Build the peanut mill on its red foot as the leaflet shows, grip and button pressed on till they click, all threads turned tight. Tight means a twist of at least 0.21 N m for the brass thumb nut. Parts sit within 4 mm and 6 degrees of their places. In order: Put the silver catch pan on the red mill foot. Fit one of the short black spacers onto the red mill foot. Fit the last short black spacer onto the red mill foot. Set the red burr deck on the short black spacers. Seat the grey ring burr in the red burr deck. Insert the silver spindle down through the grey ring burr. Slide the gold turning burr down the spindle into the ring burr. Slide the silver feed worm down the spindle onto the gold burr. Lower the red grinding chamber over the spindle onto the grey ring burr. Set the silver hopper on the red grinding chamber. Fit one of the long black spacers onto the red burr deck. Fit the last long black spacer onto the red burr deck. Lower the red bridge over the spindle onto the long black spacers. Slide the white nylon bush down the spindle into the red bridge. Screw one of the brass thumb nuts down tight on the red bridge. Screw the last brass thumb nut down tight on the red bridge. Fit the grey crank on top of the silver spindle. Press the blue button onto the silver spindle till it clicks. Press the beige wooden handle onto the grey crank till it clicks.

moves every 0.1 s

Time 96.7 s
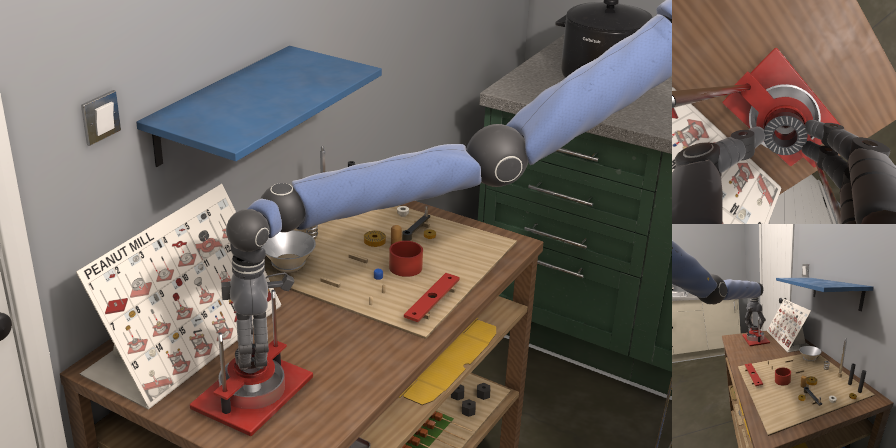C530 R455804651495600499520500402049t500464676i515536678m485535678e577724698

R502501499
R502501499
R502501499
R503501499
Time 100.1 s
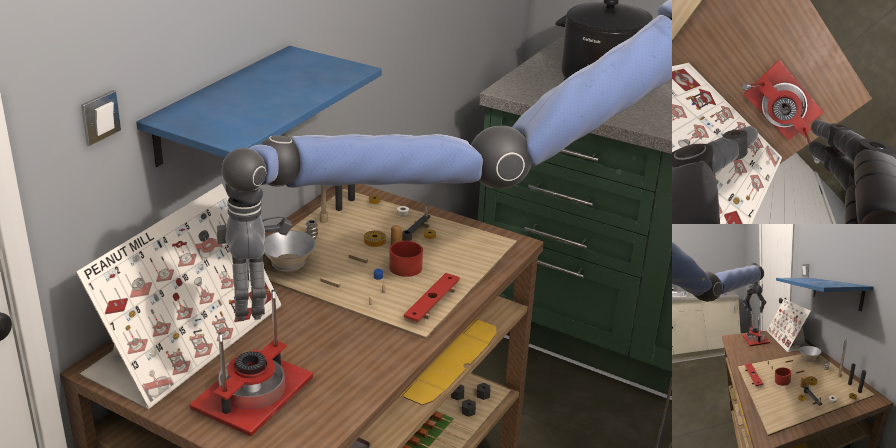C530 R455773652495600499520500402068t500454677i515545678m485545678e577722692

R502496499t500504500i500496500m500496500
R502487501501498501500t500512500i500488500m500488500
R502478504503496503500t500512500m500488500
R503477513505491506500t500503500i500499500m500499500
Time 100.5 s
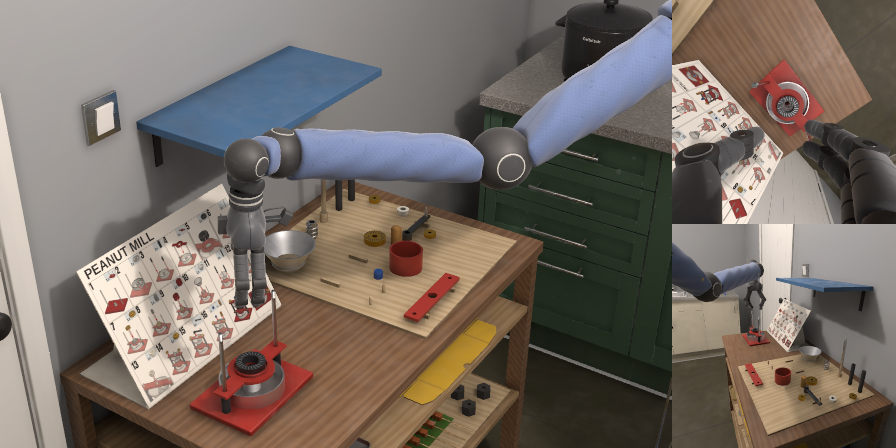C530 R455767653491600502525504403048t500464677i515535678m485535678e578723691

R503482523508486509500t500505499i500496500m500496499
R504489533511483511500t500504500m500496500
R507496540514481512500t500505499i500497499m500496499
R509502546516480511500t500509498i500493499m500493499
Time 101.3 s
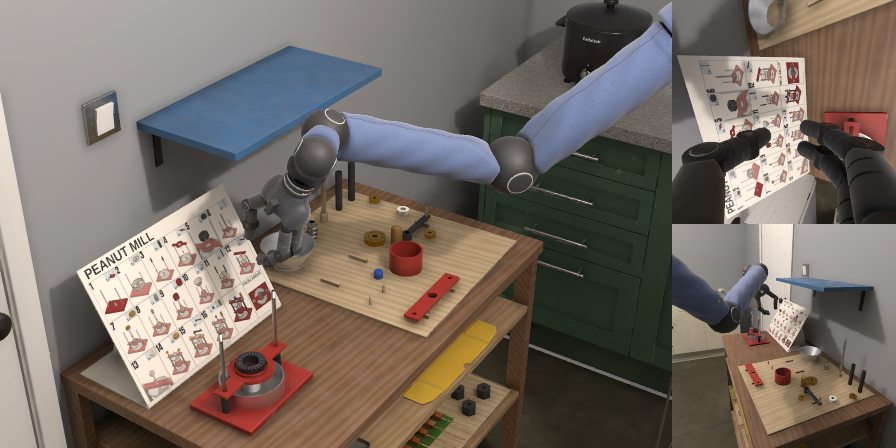C530 R460768691454584529561554443036t500471676i515530677m485530678e589745727

R514510545517486504500i500501501
R514510544516488503500
R514509542516489502500
R515510541516489501500
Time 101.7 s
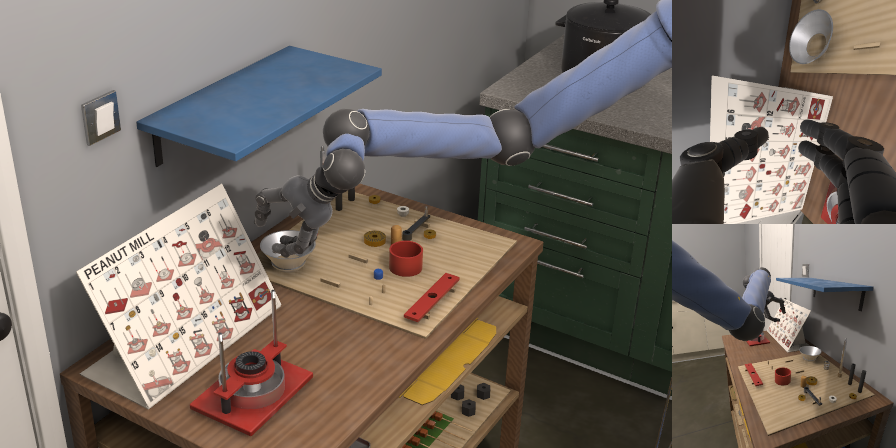C530 R465773710443572540567569471040t500468677i515530678m485531678e592744757

R515509542517489501500
R516509544518490500500e495460562
R517509545519490499500
R518510545519491498500
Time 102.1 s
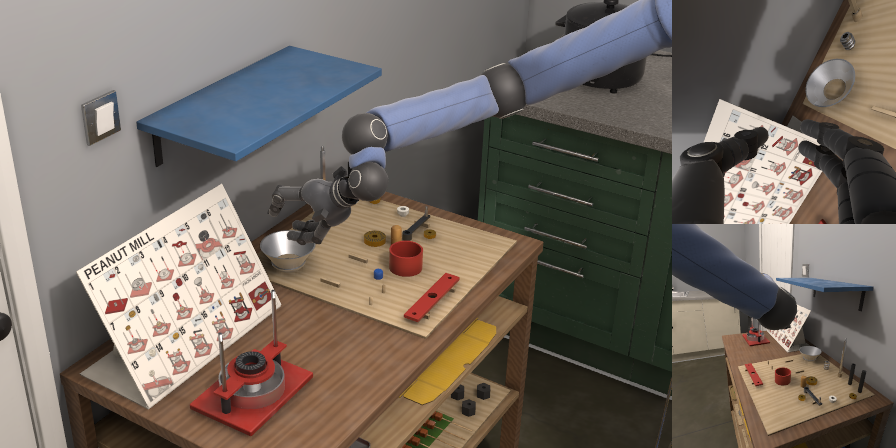C530 R472778731435558549568573503040t500468677i515530678m485531678e591729785

R518510545519491498500
R518509544518492498500
R519508544518493497500
R520509542519493496500
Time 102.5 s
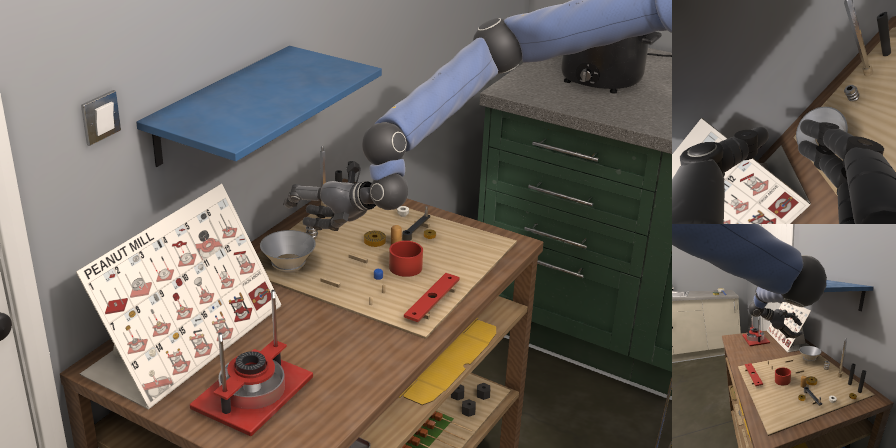C530 R479783751430545555567566532040t500468677i515530678m485531678e590709803

R519507542519494496500
R519507543519495496500e497464520
R521508544520495496500e497464517
R524508549522495496500e492465508
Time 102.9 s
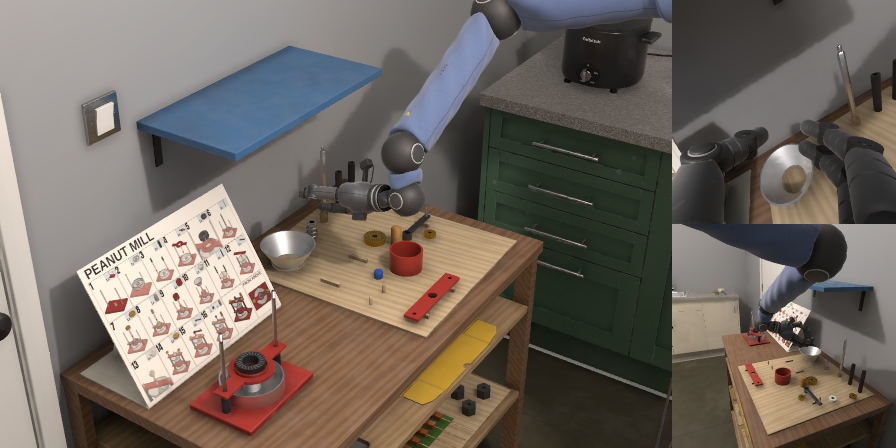C530 R488787772426530561566549556040t500468677i515530678m485531678e590693812

R525507552525495495500
R526507554527496494500
R525506552527497494500
R521504545526499495500
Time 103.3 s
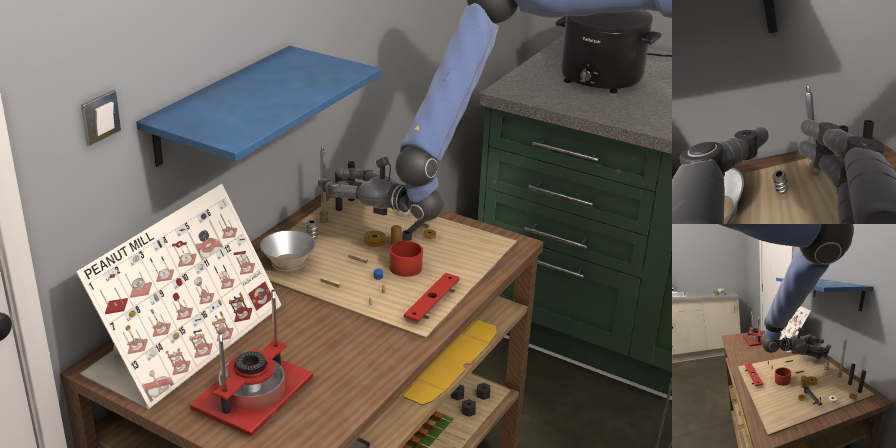C530 R498790796424511564564518574040t500468677i515530678m485531678e587684813

R516501535522500496500
R510501523515501497500
R504499512509501499500
hold
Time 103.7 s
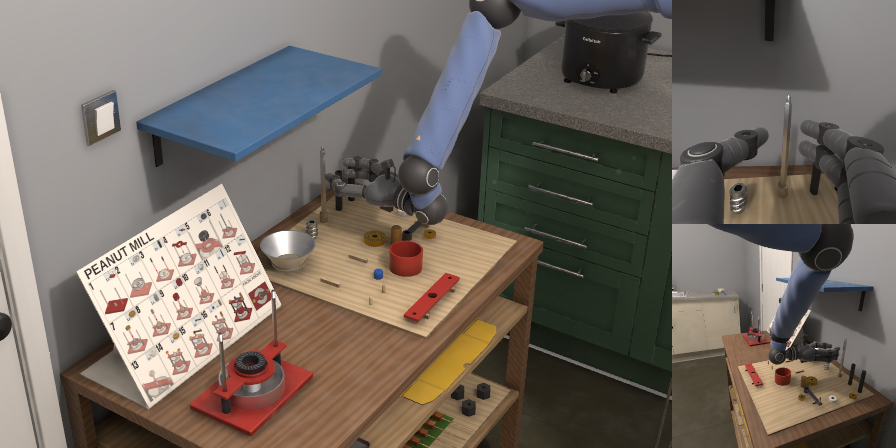C530 R501791805424500565565500576040t500468677i515530678m485531678e589687814

R501498499
R501498499
R502498499500500500500
R500499501
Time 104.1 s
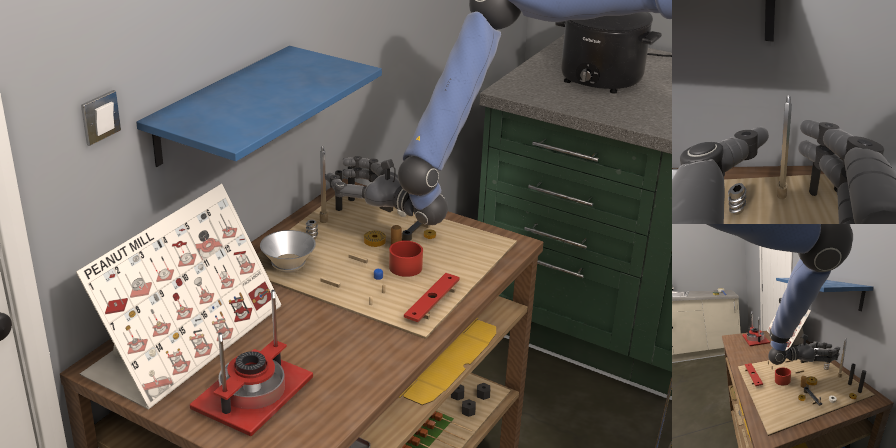C530 R500791805424500565565500576040t500468677i515530678m485531678e589688814

R495501508
R490502514
R487501516
R485499515
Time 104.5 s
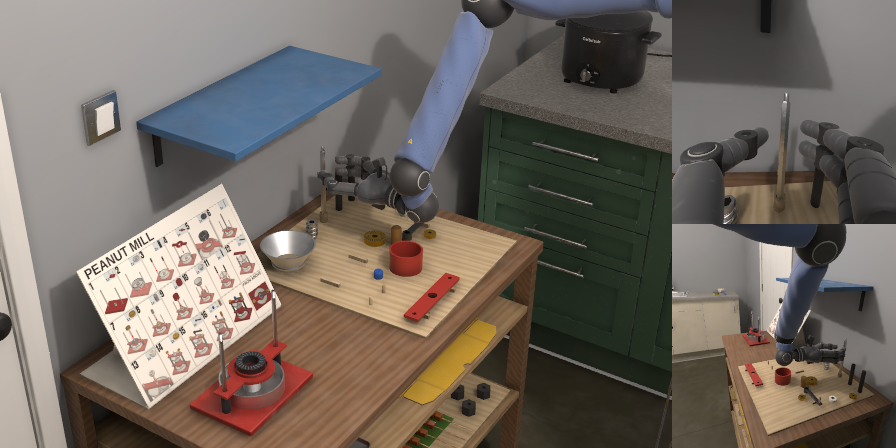C530 R495792812424500565565500576040t500468677i515530678m485531678e584685808

R487497512
R491497508
R497497504
hold
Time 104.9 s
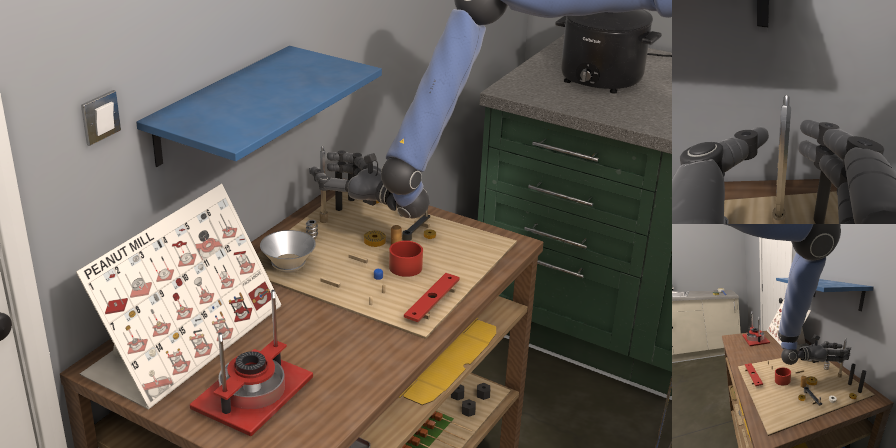C530 R491792815424500565565500576040t500468677i515530678m485531678e579681804

hold
hold
hold
R502499498
R502500498
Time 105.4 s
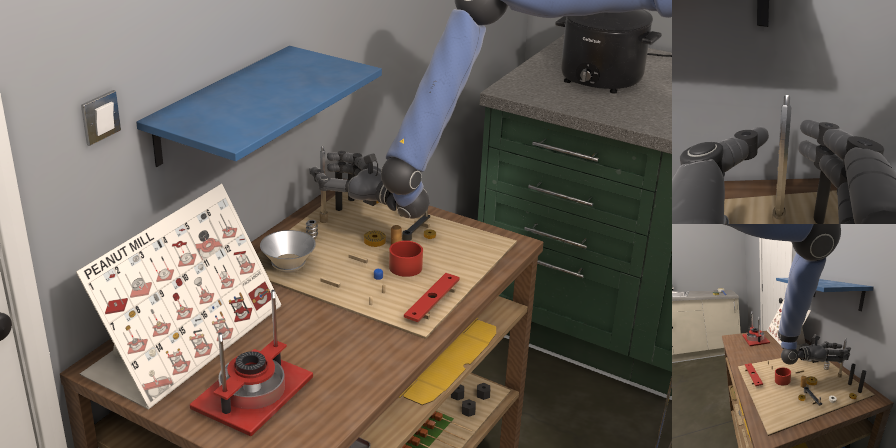C530 R491792815424500565565500576040t500468677i515530678m485531678e579681804

R502500498
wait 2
Rt500502500i500498500m500498500
R501498500t500505500i500495500m500494500
hold
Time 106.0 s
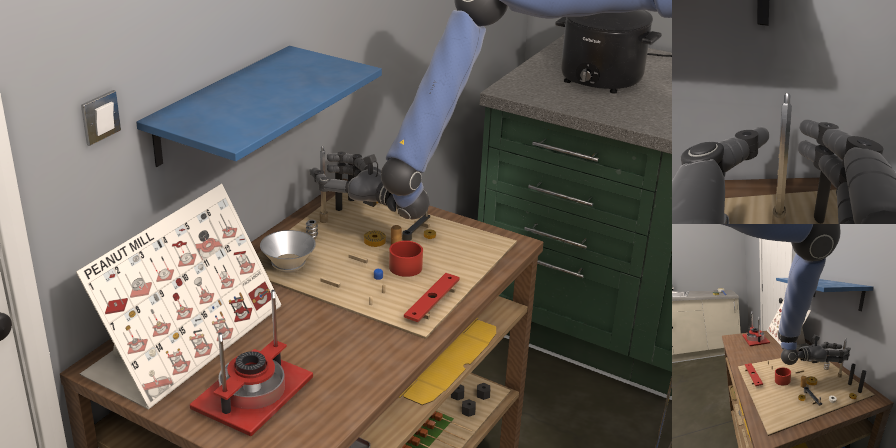C530 R491792815424500565565500576038t500469677i515530678m485530678e579682803

Rt500505500i500495500m500494500
Rt500505500i500495500m500494500
Rt500505500i500495500m500495500
Rt500505500i500495500m500494500
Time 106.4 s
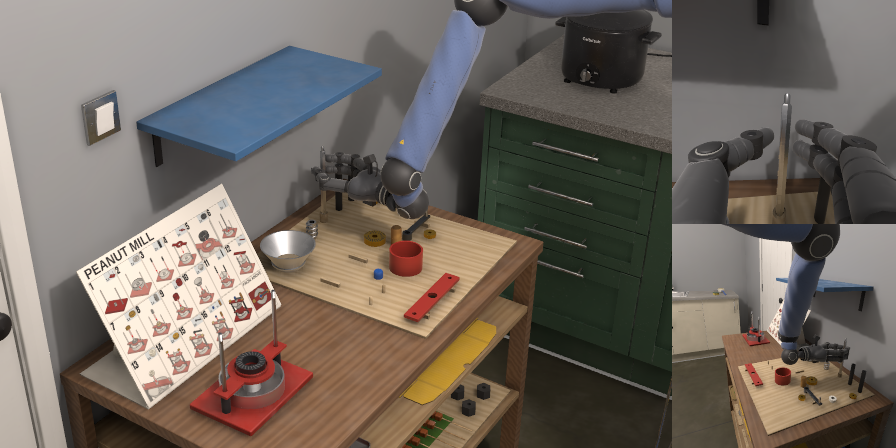C530 R491792815424500565565500576023t500476677i515523678m485522678e579682803

Rt500505500i500495500m500494500
Rt500505500i500495500m500494500
Rt500505500i500495500m500494500
Rt500505500i500495500m500494500
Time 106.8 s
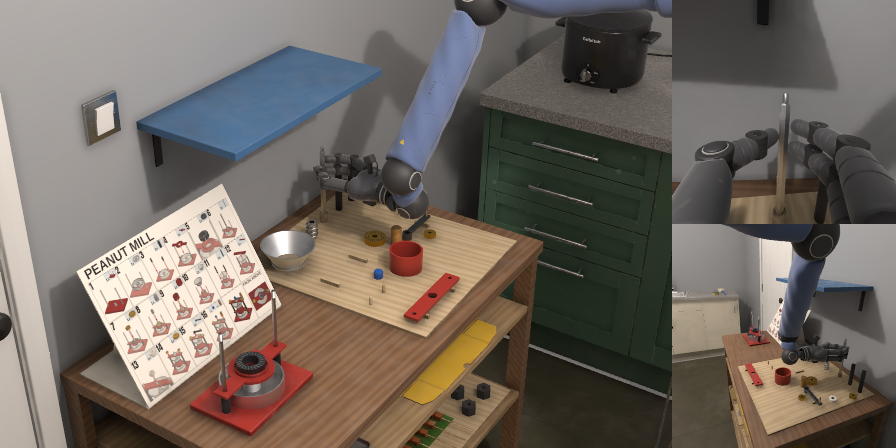C530 R491792815424500565565500576012t500482677i515517678m485515678e579682803

Rt500505500i500495500m500499500
Rt500499500i500495500
Rt500503498i500498499m500496498
Rt500507497i500495498m500492497
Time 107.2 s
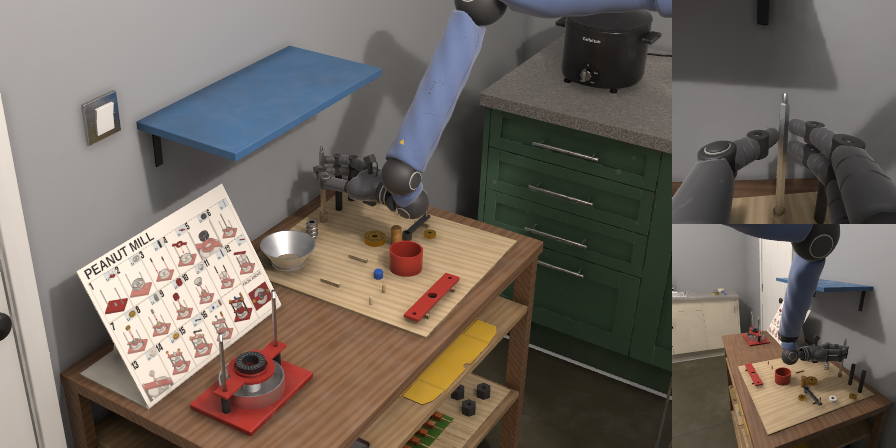C530 R491792815424500565565500576009t500482677i515514679m485515679e579682803

Rt500513495i500494497m500489496
Rt500513495i500492497
hold
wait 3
R502497499
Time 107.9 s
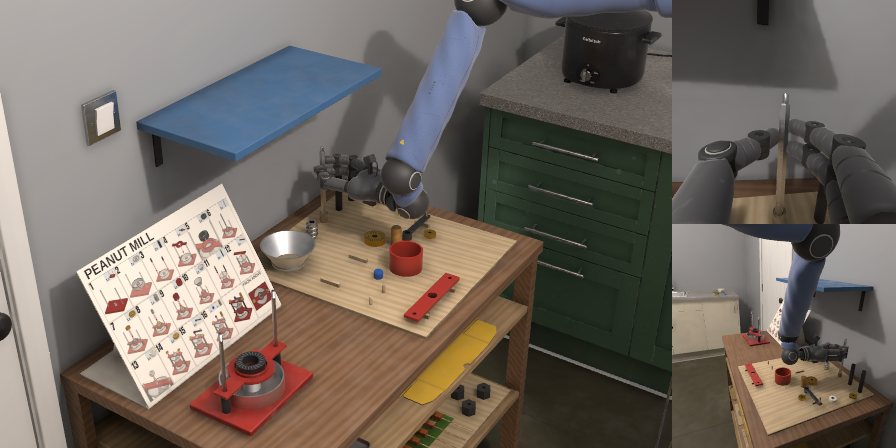C530 R491792815424500565565500576007t500484677i515514678m485514678e579682803

hold
hold
hold
R502485499
R502473499
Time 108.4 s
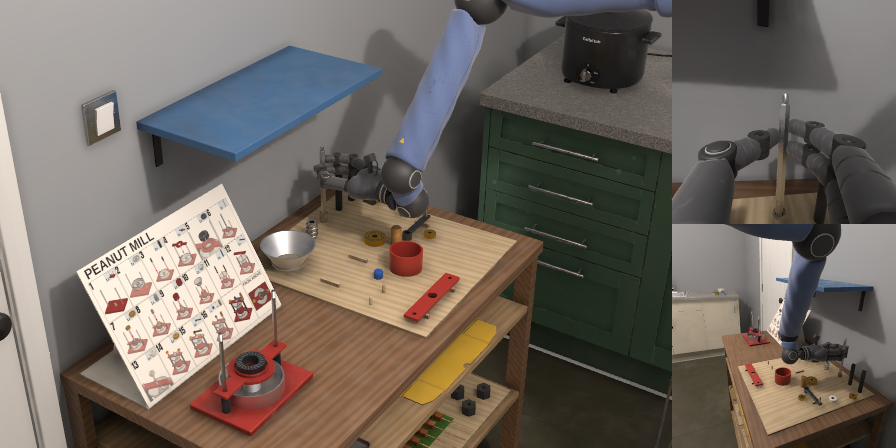C530 R491790815424500565565500576007t500484677i515514678m485514678e580680805

R500470495
R496472486
R489474470500499500500
R483476457
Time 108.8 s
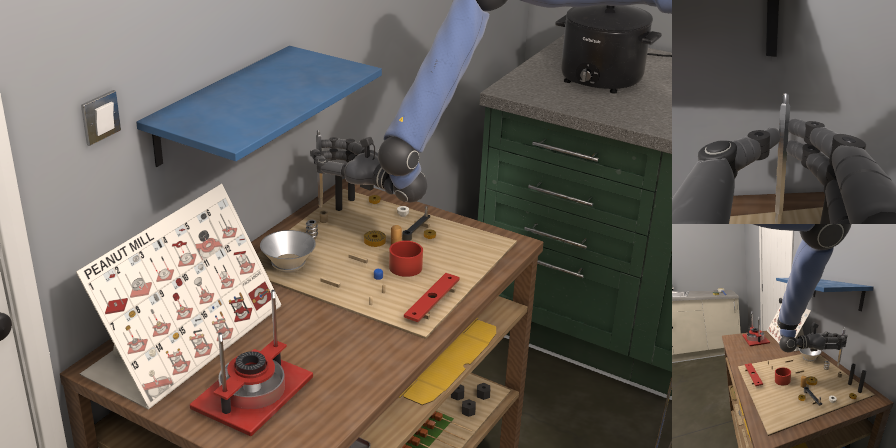C530 R488778809424501565565500576007t500484677i515514678m485513678e582675810

R479476447500499500500
R481478443500498500500
R482478440
R483478440500498500500e489512480
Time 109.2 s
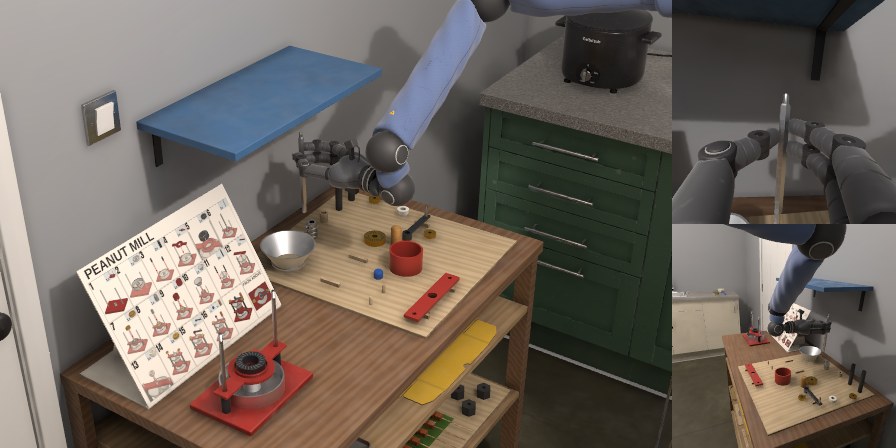C530 R478769785423501563563500577007t500484677i515514678m485513678e582682807

R484480439e486512477
R484480437501498501500
R485482438501498501500
R486482437500497501500
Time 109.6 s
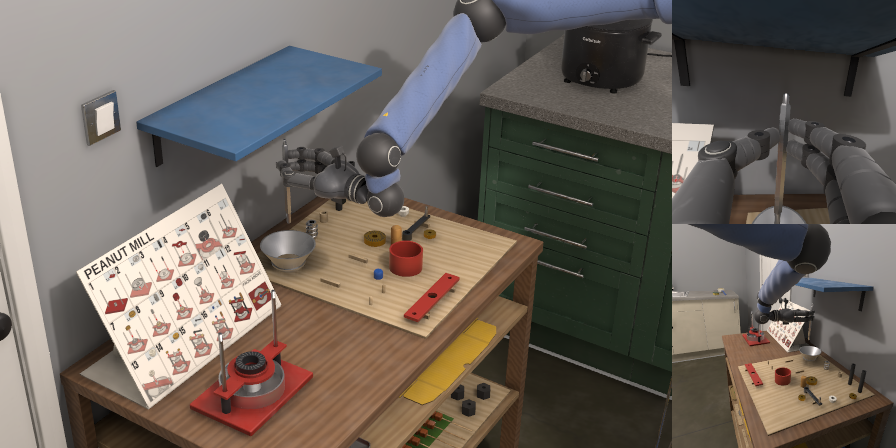C530 R471761758422501562562500578007t500484677i515514678m485513678e578691797

R488484437
R489484437
R490486437501498501500
R490487436501497501500
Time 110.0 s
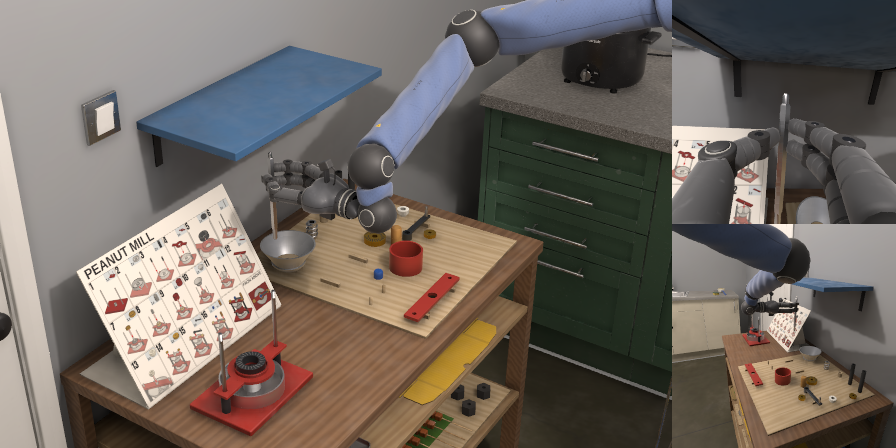C530 R465755731420501560560500580007t500484677i515514678m485513678e572698781

R491489436
R492491435500498501500
R494494435500498501500
R495496435500498501500
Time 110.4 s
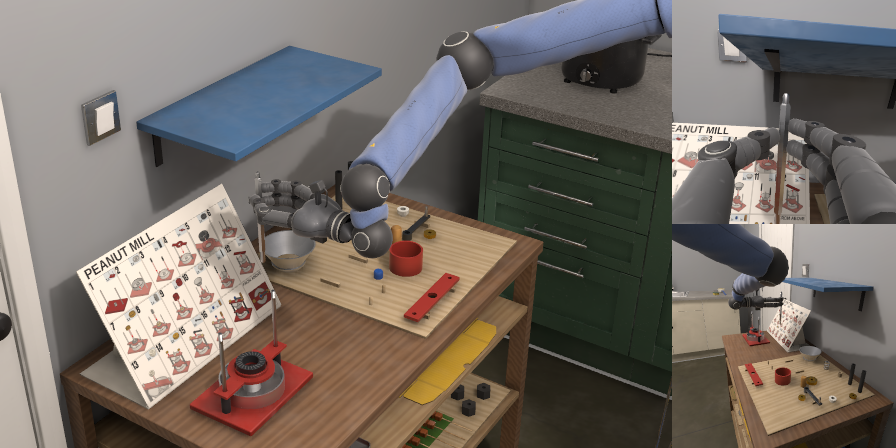C530 R461752702419500558558500581007t500484677i515514678m485513678e566702759

R496500435500498501500
R497504435500498501500
R498510436500497500500
R498513438
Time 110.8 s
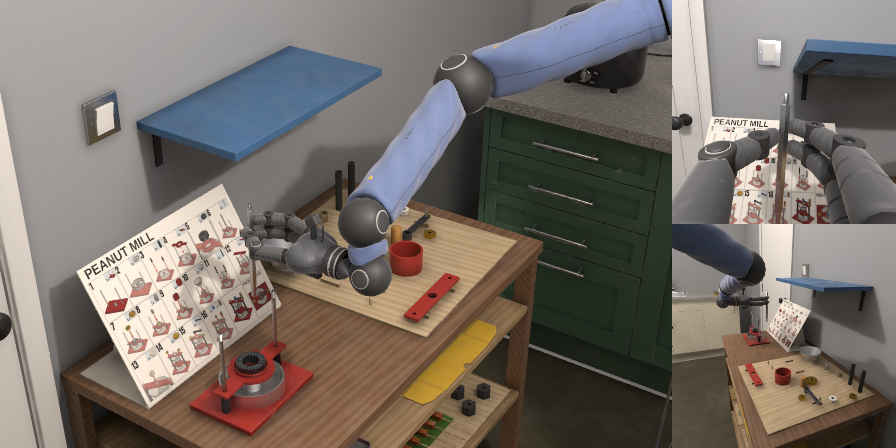C530 R459755673417499556556500583007t500484677i515514678m485513678e563704733

R498516443500498499500
R498520450e501495440
R498519466
R497515481
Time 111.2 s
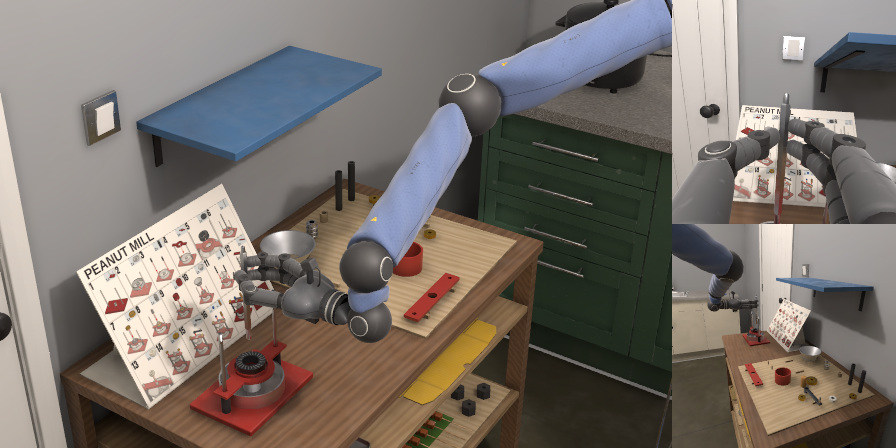C530 R457764652417499556556500583007t500484677i515514678m485513678e564703708

R499507493
R502501498
hold
Ri500491496m500491497
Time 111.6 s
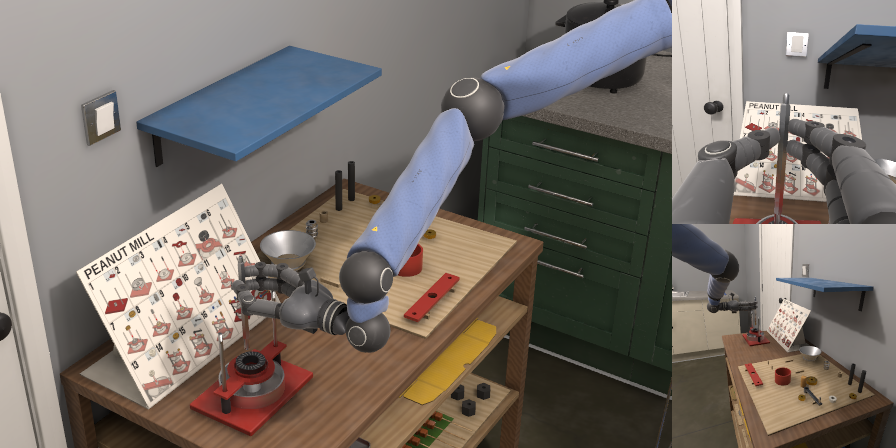C530 R456766650416500555555500584007t500484677i515514678m485513678e565703705

R502499499
R505506498500499499500
R507515498
R506524499
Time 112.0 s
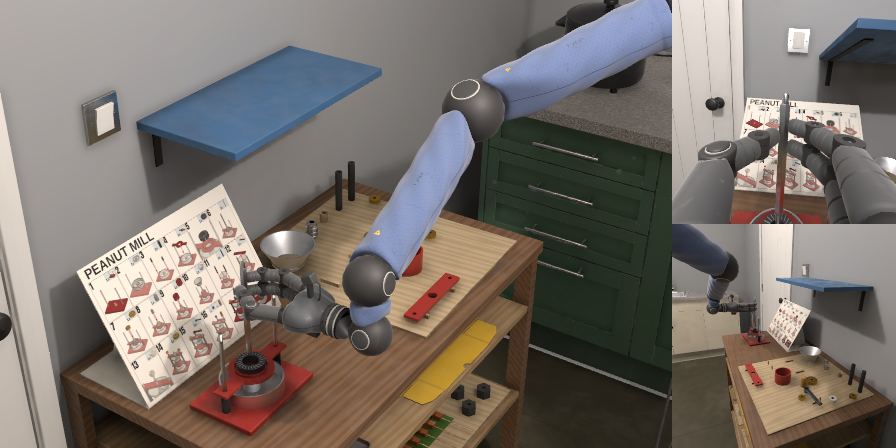C530 R457770650416501554554499584007t500484677i515513678m485513678e565704704

R503529499
R501525499
R502517499
R502508500
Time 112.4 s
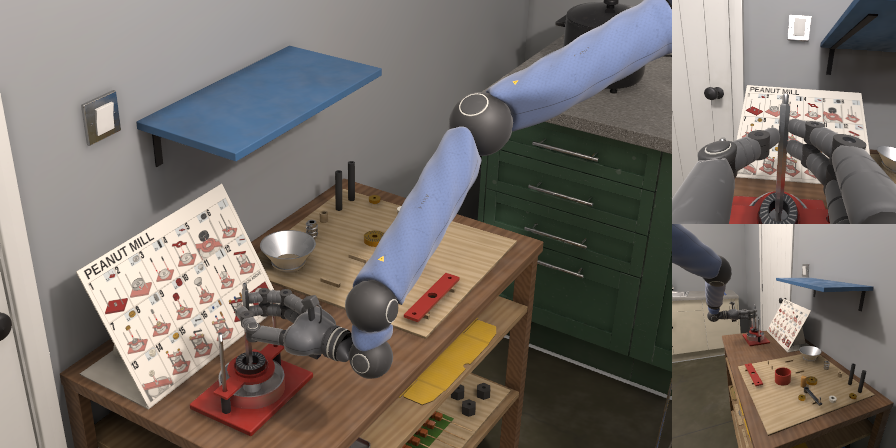C530 R457781650416500554554500584007t500484677i515513678m485513678e568708697

hold
R502497500
hold
hold
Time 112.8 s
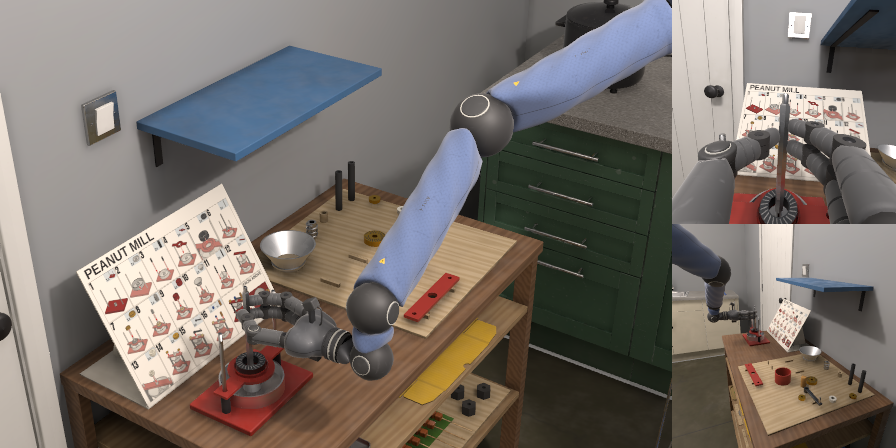C530 R457782650416501554554500584007t500484677i515513678m485513678e568708697

R502500499
R502501500
R503501500
R502501500
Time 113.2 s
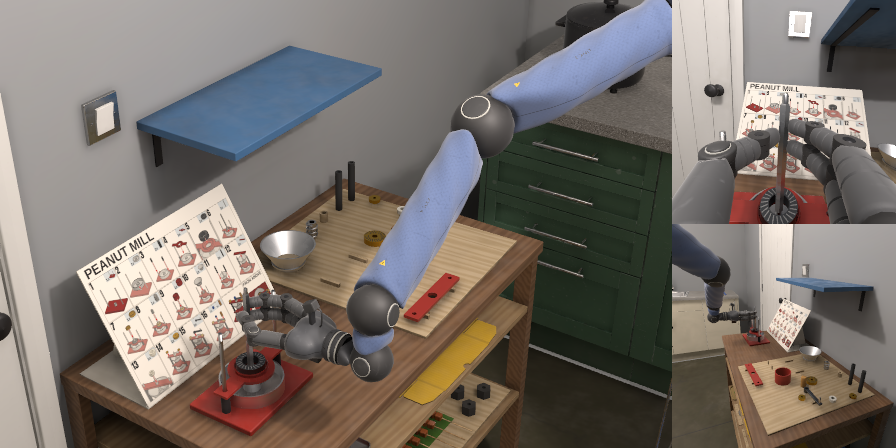C530 R458783650416501554554500584007t500484677i515513678m485513678e569708696

R502501500
R502501500
R502501500
R502501499
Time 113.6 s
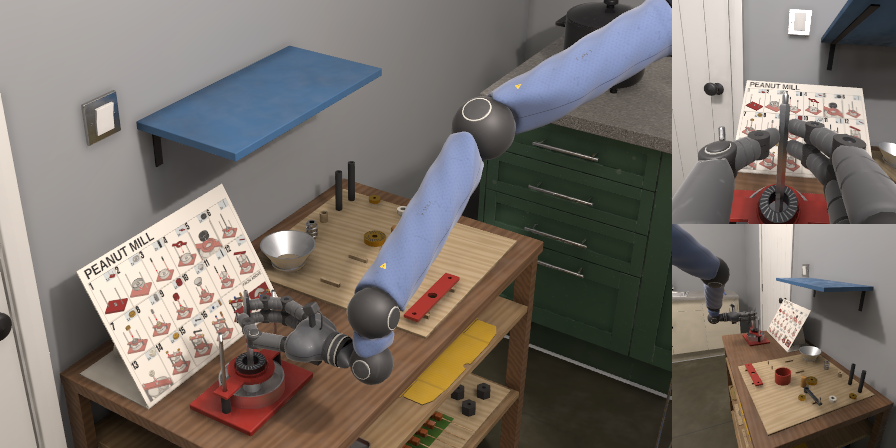C530 R458785650416501554554500584007t500484677i515513678m485513678e569709695

R502502499
R502503499
R502503500
R503503500
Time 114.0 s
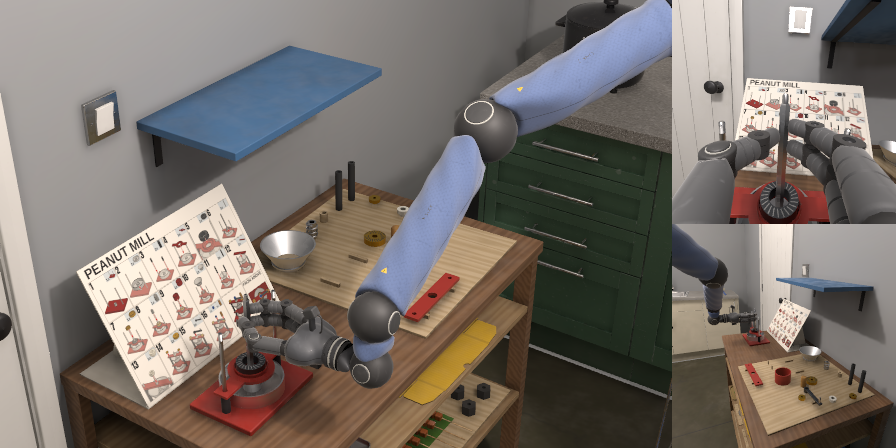C530 R457787650416500554554500584007t500484677i515513678m485513678e570710694

R503503499
R502503499
R502503500
R502503500
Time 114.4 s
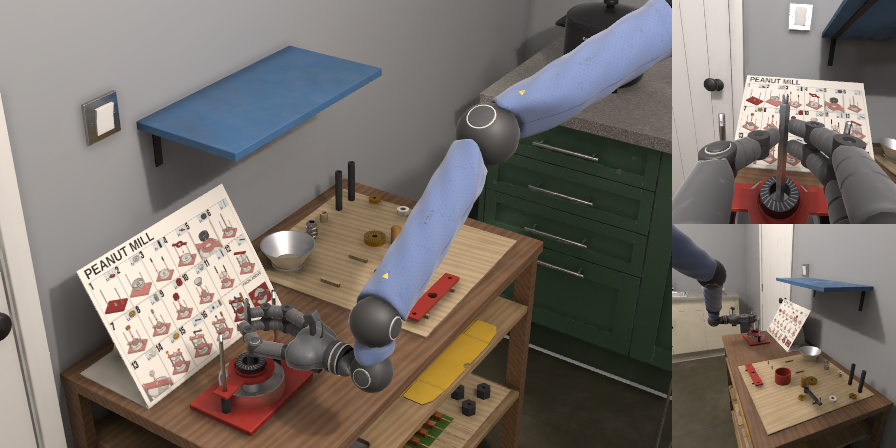C530 R458789650416501554554500584007t500484677i515513678m485513678e571711692

R501502500
R502501500
R502501500
R502497500
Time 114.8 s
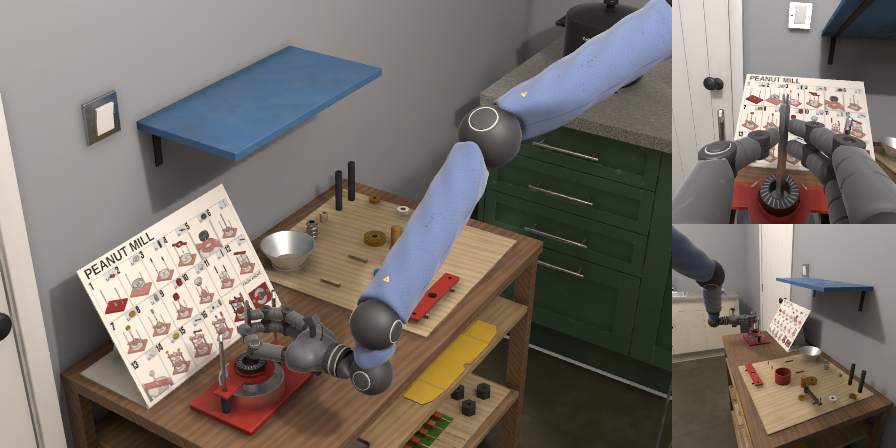C530 R458790650416500554554500584007t500484677i515513678m485513678e571711691

hold
hold
hold
hold
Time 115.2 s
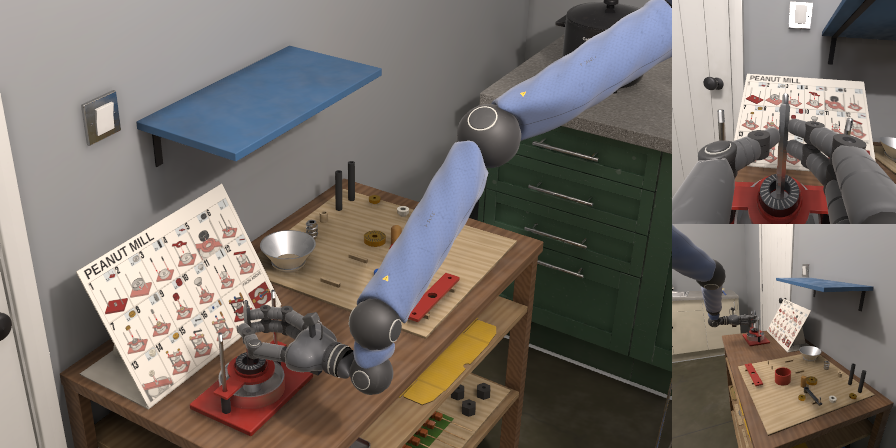C530 R458790650416501554554500584007t500484677i515513678m485513678e571711691

hold
Rt500507497i500496498m500495498
R502497500t500501500i500499500m500499500
Rt500499500i500501500m500501500
R503497499t500497500i500502500m500503500
R508497495t500496500i500504500m500504500
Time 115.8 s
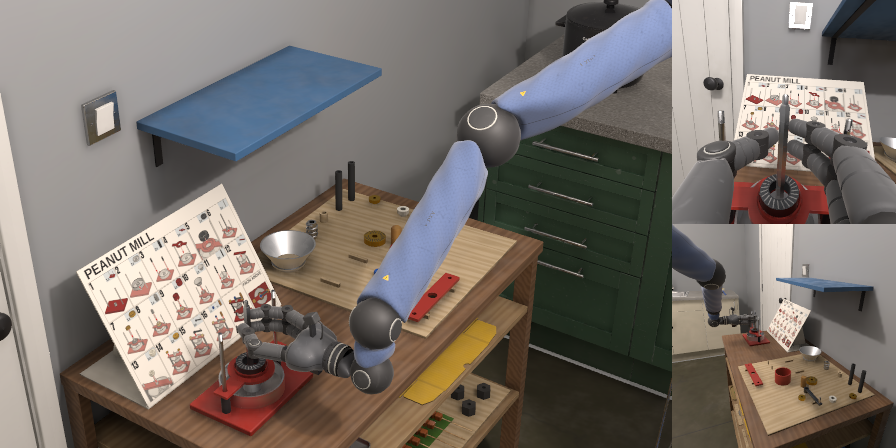C530 R458790650416501554554500584010t500482677i515515678m485515679e571711692

R515498491t500493500i500508500m500509500
R520499488
R521499487
R518499489m500502499
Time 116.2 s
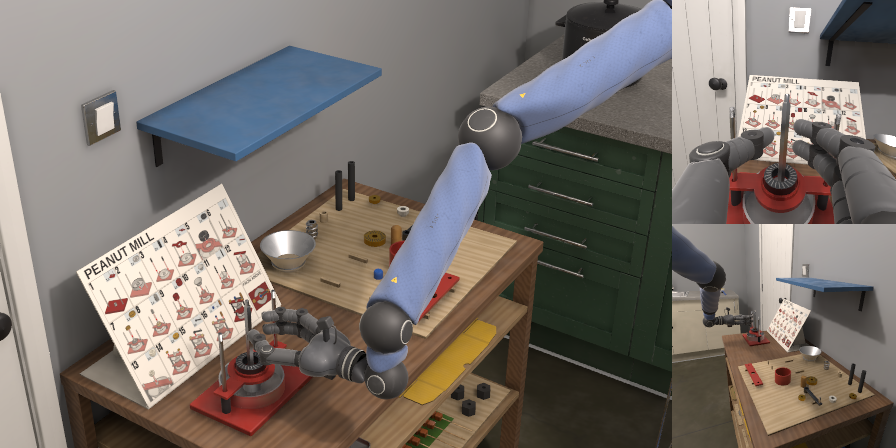C530 R465789645416501554554500584025t500475677i515522678m485523679e572713693

R514498492i500501500
R508498496i500501500
hold
hold
